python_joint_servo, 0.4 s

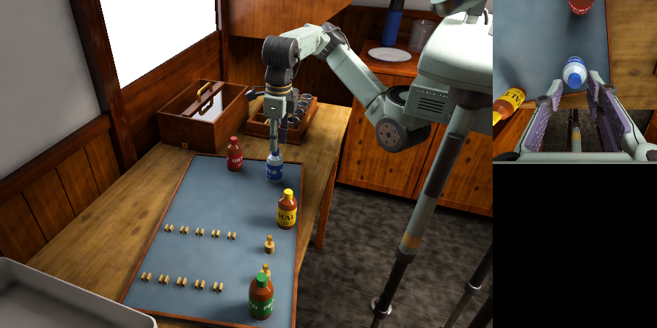R joints 27 115 -65 117 -56 99 86, 501 236 146, 0 0 -100, 21 -98 0, 35. Torso joints 584. Base. Camera 120 952 665, 45 -67 -59, -83 -55 -1
arm.servo_j([0.470, 2.001, -1.128, 2.048, -0.979, 1.727, 1.509])
arm.gripper.move(0.035)
torso.move(0.584)
base.move(0.000, 0.000, 0.000)

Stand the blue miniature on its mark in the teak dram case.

arm.servo_j([0.471, 1.979, -1.169, 2.092, -1.015, 1.687, 1.519])
